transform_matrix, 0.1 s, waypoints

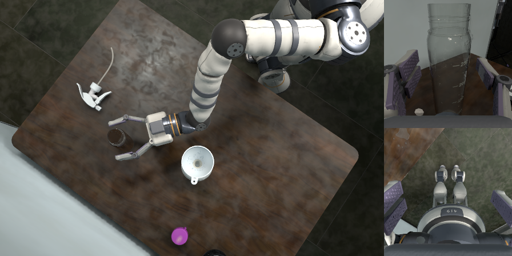R 281 17 343, 0 0 -100, 0 -100 0, 120. L 639 351 125, 99 9 -4, 9 -100 0, 84. Camera 464 515 1252, -3 -14 -99, -99 16 0
right matrix: 1.000 0.000 0.002 0.281 0.000 -1.000 0.001 0.017 0.002 -0.001 -1.000 0.343; gripper: 0.120
left matrix: 0.041 0.093 0.995 0.639 0.007 -0.996 0.093 0.351 0.999 0.003 -0.042 0.125; gripper: 0.084

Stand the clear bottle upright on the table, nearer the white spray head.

right matrix: 1.000 -0.001 0.002 0.281 -0.001 -1.000 0.001 0.017 0.002 -0.001 -1.000 0.343
left matrix: 0.036 0.095 0.995 0.580 0.008 -0.996 0.094 0.344 0.999 0.005 -0.037 0.130
